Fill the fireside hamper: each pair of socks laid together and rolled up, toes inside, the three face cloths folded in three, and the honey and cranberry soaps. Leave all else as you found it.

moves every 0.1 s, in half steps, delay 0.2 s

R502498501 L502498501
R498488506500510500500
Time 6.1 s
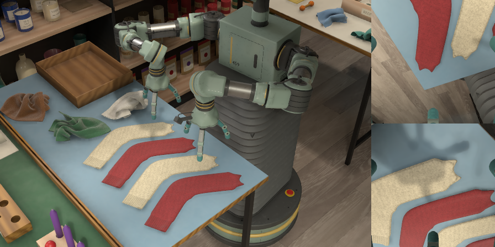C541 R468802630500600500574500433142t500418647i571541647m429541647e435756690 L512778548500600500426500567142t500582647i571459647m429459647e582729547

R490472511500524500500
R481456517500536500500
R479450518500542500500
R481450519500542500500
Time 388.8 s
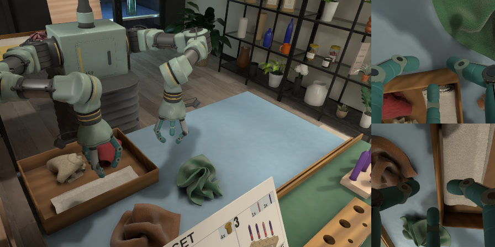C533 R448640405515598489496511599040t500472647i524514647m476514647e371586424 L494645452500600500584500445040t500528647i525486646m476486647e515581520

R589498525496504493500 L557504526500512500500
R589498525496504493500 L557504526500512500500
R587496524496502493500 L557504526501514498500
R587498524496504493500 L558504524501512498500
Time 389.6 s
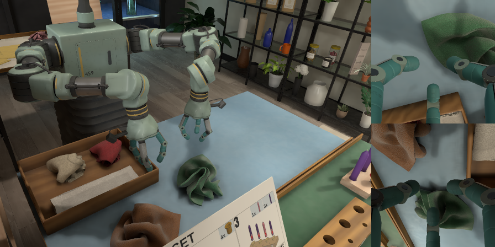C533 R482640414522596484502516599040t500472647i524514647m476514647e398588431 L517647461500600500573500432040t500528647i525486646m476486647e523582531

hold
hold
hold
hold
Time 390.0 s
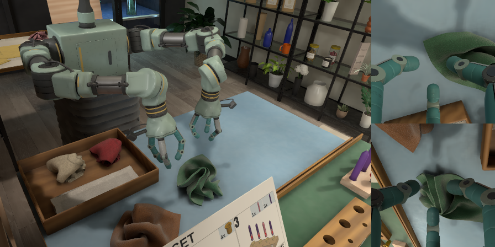C533 R494640417525595482504518598040t500472647i524514647m476514647e408588436 L525648464499600500570501428040t500528647i525486646m476486647e525582535

hold
R498496501 L496498501
R496496501
L494496498
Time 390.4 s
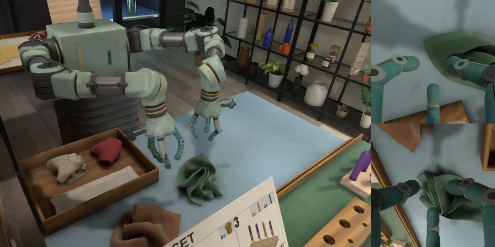C533 R494640417525595482504518598040t500472647i524514647m476514647e408589436 L524648464500600500570501428040t500528647i525486646m476486647e525582534

hold
hold
hold
R498498501
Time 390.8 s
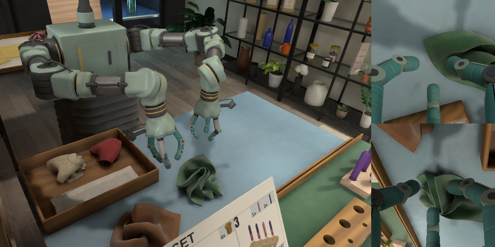C533 R493640417525595482504518598040t500472647i524514647m476514647e408588436 L524648464500600500570501428040t500528647i525486646m476486647e525582534

R498500501498494501500 L497500503500502500500
R498502501493478502500 L497502503500504500500
R499504504489464503500 L495506505
R499504504489458503500 L495506505498504499500
R497504503489456503500 L495508505498504499500
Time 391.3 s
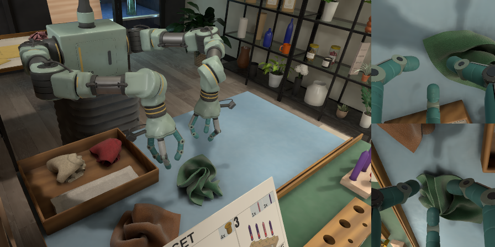C533 R493641417525595482499519598040t500472647i524514647m476514647e408588436 L524648464500600501569501428040t500528647i525486646m476486647e525582534

R498504501489456503500 L495506505500506500500
R497506503487456503500 L495508505
R499506504489458503500 L495506505500504500500
R499506504489458503500 L495508505500504500500
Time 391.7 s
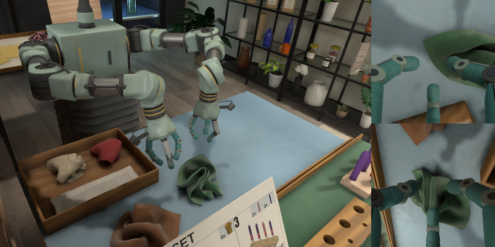C533 R494642417528594482472526592040t500472647i524514647m476514647e406589435 L524650464500600500567500426040t500528647i525486646m476486647e526583535

R499504502489458503500 L495506505498506499500
R499504504487456503500 L495506505
R499504504487456503500 L496506505500504500500
R499504504488456505500 L496506505500504500500
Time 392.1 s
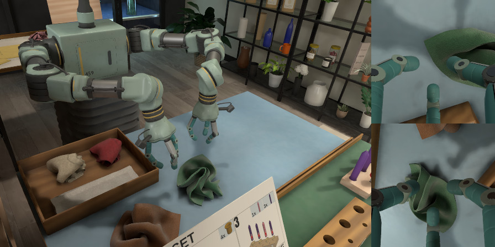C533 R494643417531594483448531579040t500472647i524514647m476514647e405589434 L523652465500600500565500424040t500528647i525486646m476486647e526584535

R498504501488458505500 L495506505500504500500
R499504502489458503500 L495506505501504498500
R499504502489458503500 L495506505500504500500
R499506502489456503500 L495506505500506500500
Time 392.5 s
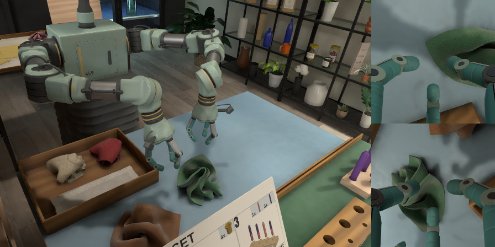C533 R494644418533593485430535562040t500472647i524514647m476514647e404590434 L523653465500600500563500422040t500528647i525486646m476486647e527585536

R499504502487456503500 L495506505
R499504504487456503500 L495506505500504500500
R499504504487458503500 L495508505500504500500
R499504504489458503500 L495508505500506500500
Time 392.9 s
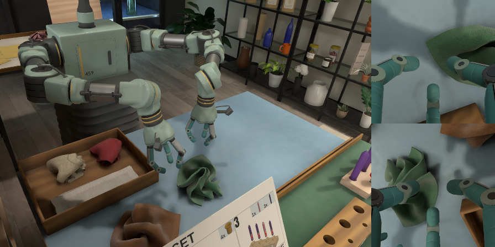C533 R495646418535593487414537535040t500472647i524514647m476514647e404590433 L522655466500600500560500420040t500528647i525486646m476486647e527586536

R499506502487458503500 L497508503
R499506502487458501500 L498506501500504500500
R501508502485458500500 L498506501500504500500
R501508502485458500500 L498506501
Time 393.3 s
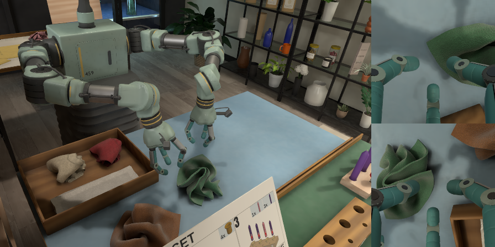C533 R495647418536593489407537508040t500472647i524514647m476514647e403591433 L522657466500600500558500419040t500528647i525486646m476486647e527587536

R501508502485458500500 L498506501501504498500
R501506502485458500500 L498506501499504498500
R501506502488458499500 L498506501498504499500
R501506502486458498500 L498508501500504500500
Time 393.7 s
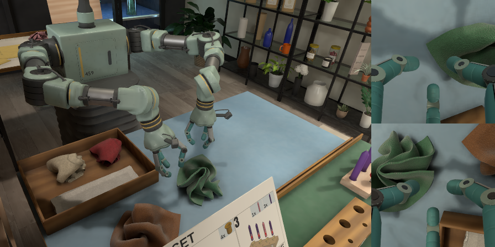C533 R496649418538592491409536479040t500472647i524514647m476514647e403592433 L522659466500600500556500417040t500528647i525486646m476486647e527588536

R501508502485458500500 L499506502500504500500
R501508504485458500500 L498508501500504500500
R501508502487458501500 L498506501500504500500
R501506504487458501500 L498508501500504500500
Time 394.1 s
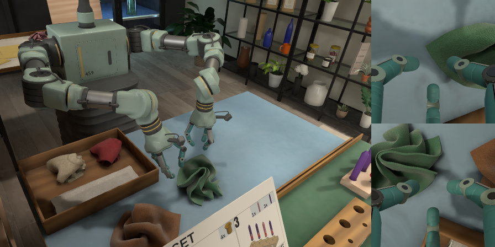C533 R497651419541591493418533453040t500472647i524514647m476514647e402593432 L522660466500600500554500416040t500528647i525486646m476486647e528589536

R503506503485458500500 L498506501
R503506503486458498500 L498506501500504500500
R501508502486458498500 L498506501
R501506502485458500500 L498506501500504500500
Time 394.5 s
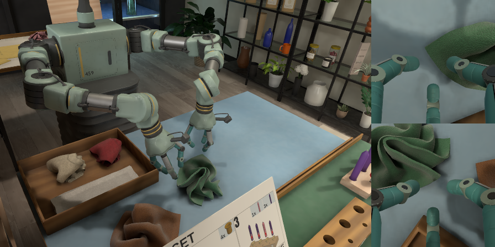C533 R498653419541591497434528431040t500472647i524514647m476514647e403594432 L522662466500600500552500415040t500528647i525486646m476486647e528590536

R501506502485458500500 L498508501500504500500
R503506503485458500500 L498506501
R501508504485458500500 L498508501500504500500
R501506502488466499500 L498504501
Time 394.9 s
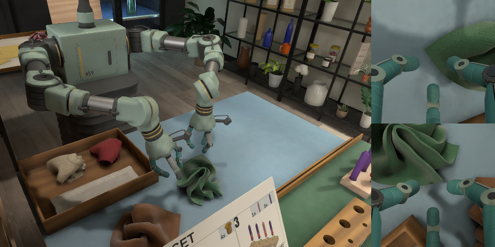C533 R499654419542591500455521413040t500472647i524514647m476514647e404596433 L522664466500600500550500413040t500528647i525486646m476486647e528591536

R499502502494480500500
hold
hold
hold
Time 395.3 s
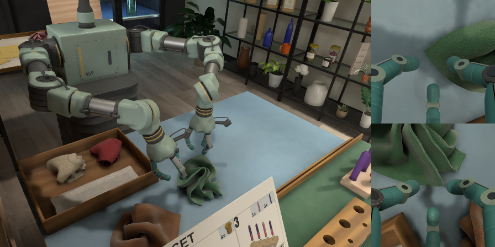C533 R499656419542591502474514405040t500472647i524514647m476514647e405597433 L522665466500600500548500412040t500528647i525486646m476486647e528592536

R501508502 L498504501
R505518504 L498512501
R509528505 L498518501
R512528503 L499518502
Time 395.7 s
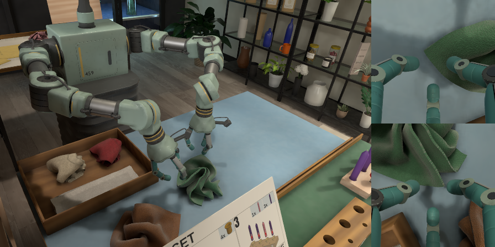C533 R500657419542591503475514404040t500472647i524514647m476514647e406597434 L522666466500600500548500412040t500528647i525486646m476486647e528592536

R512528503501500498500 L499518502
R512526503 L498518501499500498500
R512526503 L498518501
R511526505 L496516501
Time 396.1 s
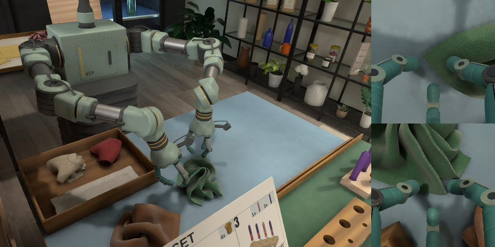C533 R502662420542591503475515404040t500472647i524514647m476514647e408601435 L522670466500600500548500412040t500528647i525486646m476486647e528594535

R505516504 L498510501
hold
hold
R496498501
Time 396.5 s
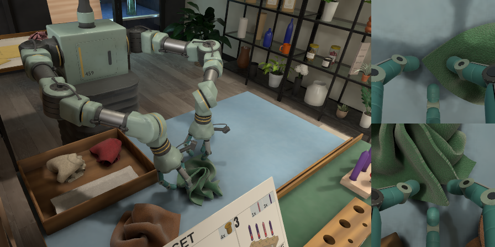C533 R504667420542591503475515404040t500472647i524514647m476514647e411604437 L522673466500600500548499412040t500528647i525486646m476486647e528596535

hold
R498498501
Rt500504500i496498500m504498500
Rt500505500m505497500
Rt500505500i496498500
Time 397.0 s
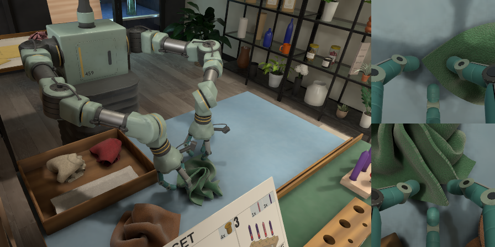C533 R504667420542591503475515404040t500472647i524514647m476514647e411604437 L522673466501600499548499412040t500528647i525486646m476486647e528596535

R499498504498498499500t500505500i496497500m504497500
Rt500502499i498499499m503498499
R501498502t500507497i491495496m509495496
R499498502t500502500i497499499m503499499
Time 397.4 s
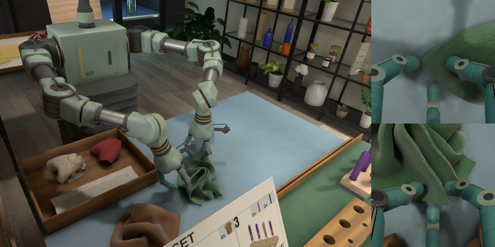C533 R505667420542591503475515404029t500478647i520512647m481511647e411604437 L522673466501600499548499412040t500528647i525486646m476486647e528596535

Rt500505499i494496498m507497498
Rt500501502i500500502m501500502
Rt500502501m501499502
Rt500502501i499500502m501499502
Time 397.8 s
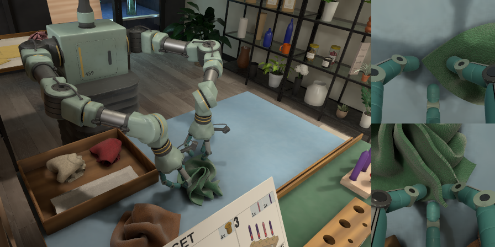C533 R505667420542591503476514404018t500482645i515509645m486508645e412605437 L522673466500600499548499412040t500528647i525486646m476486647e528596535

Rt500504501i497498501m503498501
Rt500504500i496498500m504497500
Rt500505500i496497500m505497500
Rt500506500i495497500m505497500
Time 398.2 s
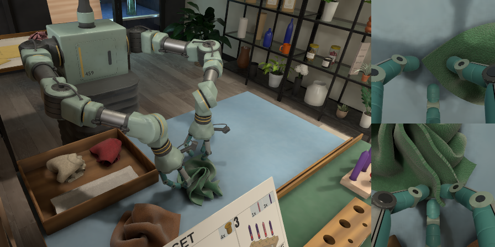C533 R505667420542591503476514404012t500486647i513508647m489507647e412605437 L522673466501600499548499412040t500528647i525486646m476486647e528596535

Rt500505500m505497500
Rt500506499i494497499m506497499
Rt500507499i493496499m507496499
Rt500504499i495497499
Rt500510495i488493493m513493492
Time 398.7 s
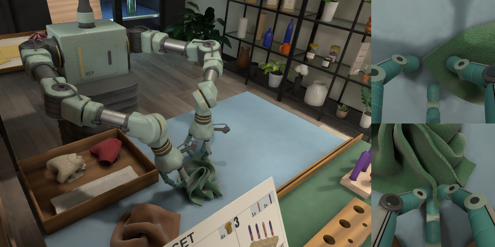C533 R505667420542591503476514404005t500491648i511506648m492505649e412605437 L522673466501600499548499412040t500528647i525486646m476486647e528596535

Rt500517490i479488486m522488485
Rt500522487i474485481m527485480
Rt500521488
Rm526485481
Ri475485482
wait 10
L498498501
L498500501
L498502501
L498504501
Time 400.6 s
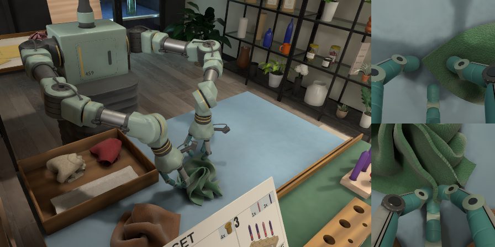C533 R505667420542591503476514404002t500492648i510506649m493504649e412605437 L522673466501600499548499412040t500528647i525486646m476486647e528596535

L498504501
L498504501
L497504503
hold
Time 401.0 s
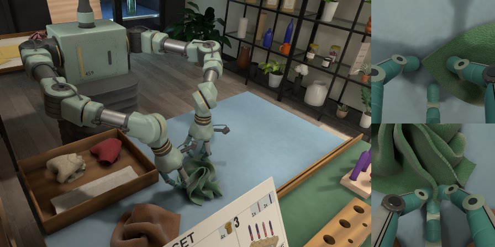C533 R505667420542591503476514404002t500492648i510506649m493504649e412605437 L522674466501600499548499412040t500528647i525486646m476486647e528597535

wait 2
Lt500499500i498501500m503501499
Lt500493498i492505497m510505496
Lt500498500i498501500m503502499
Lt500493498i492505497m509505497
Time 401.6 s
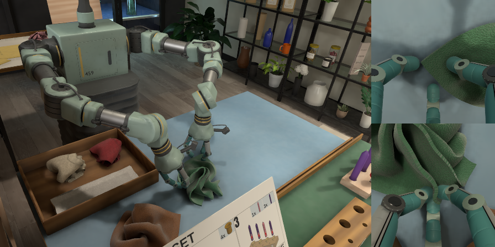C533 R505667420542591503476514404002t500492648i510506649m493504649e412605438 L522674466501600499548499412039t500528646i524486646m476486647e528597535

Lt500489496i487508494m513508494
L497502503t500489496
Lt500489496i487507494m513507494
L498500501t500493498i493504497m507504497
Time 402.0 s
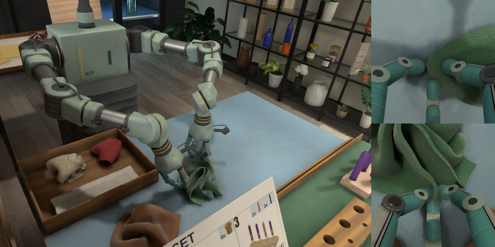C533 R505667420542591503476514404002t500492648i510506649m493504649e412605438 L522674466501600499548499412020t500520644i515491643m486492643e528597535

L498500501t500496500i497502500m504502500
Lt500498500i502500502m500501501
L498502501t500500501i503499503m499500502
Lt500501501i504498503m498499502
Lt500500501m498500501
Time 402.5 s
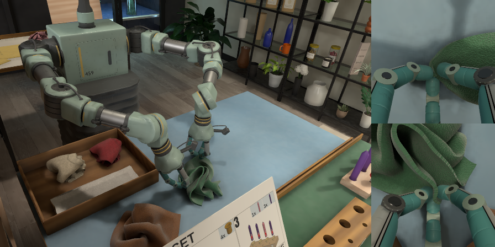C533 R505667420542591503476514404002t500492648i510506649m493504649e412605437 L522674466501600499548499412006t500514643i508495641m492494642e528597535

Lt500501501i503499502m498500501
Lt500497500i497502499m503503499
Lt500492497i490506494m510507494
L498502501t500489495i487509492m514509492
Lt500489495
Lt500489495i491507494m513508492
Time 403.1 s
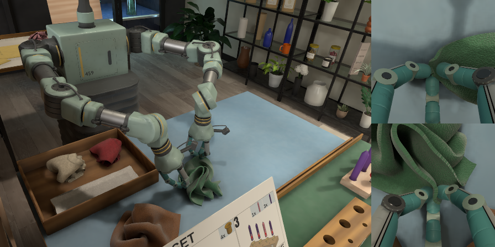C533 R505667420542591503476514404002t500492648i510506649m493504649e412605438 L522674466501600499548499412006t500513644i508494643m492494643e528597535

hold
Lt500489495i491507494m513509492
L497502503
Lt500488494m513509491
Li490507493
Lm514509491
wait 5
R498492501 L497492503
R498488501 L497482503
R498484501 L498474501
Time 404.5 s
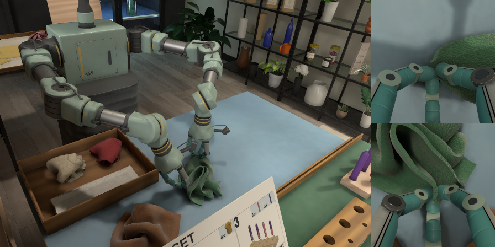C533 R505667420542591503476514404002t500492648i510506649m493504649e412605438 L522674466501600499548499412002t500512644i505496642m493495643e528597535

R495482503502502501500 L498468501
R491480504506514500500 L498462501
R484478506510526501500 L498458501
R480476505514536502500 L498456499
